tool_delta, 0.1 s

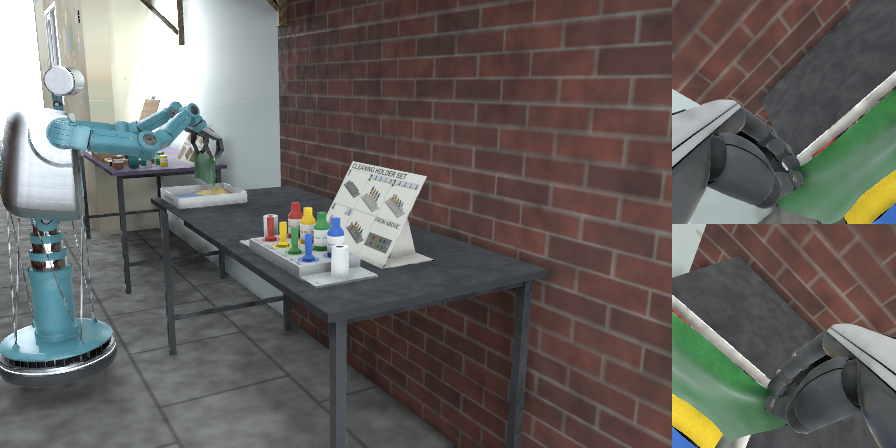R -550 316 2766, -1 100 -1, 87 1 49, 1, tips 17 41 123, 22 58 125, 4 56 124. L -649 315 2940, -1 100 -1, -87 -1 -50, 0, tips 17 -42 123, 21 -58 125, 4 -55 124. Base. Camera 532, 0 22 98, 100 0 0

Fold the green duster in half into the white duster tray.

R500500500500500500499t501520491i498483493m501493497 L500500500t502480491i499516493m500506497
